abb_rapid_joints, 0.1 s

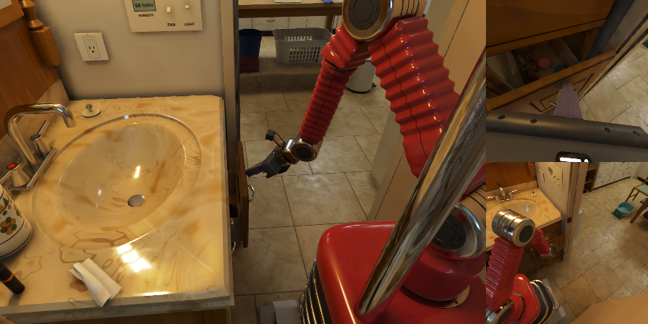R joints -28 37 131 146 34 9, 483 338 731, 41 56 -72, 82 -58 1, 0. Camera -305 417 1440, 77 -5 -64, -7 -100 -1
MoveAbsJ [-27.7,37.2,130.6,146.0,33.6,9.0], vmax, fine, tool0;
g_MoveTo 0.0;

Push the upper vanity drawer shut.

MoveAbsJ [-32.6,38.4,127.2,149.7,31.6,9.9], vmax, fine, tool0;
